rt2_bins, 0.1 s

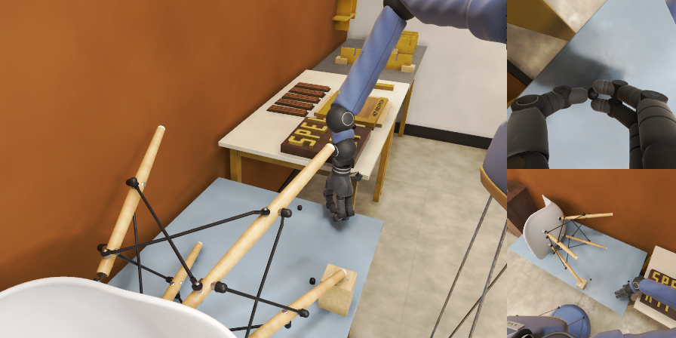R 333 -571 27, 0 1 -100, -26 97 1, 5, tips 0 -16 159, 15 11 160, -15 10 160. Base. Camera 686 528 889, -5 -86 -51, -100 6 0

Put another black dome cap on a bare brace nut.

0 128 128 131 128 128 128 255 128 128 128 128 128 128 128 128 128 128 128 128
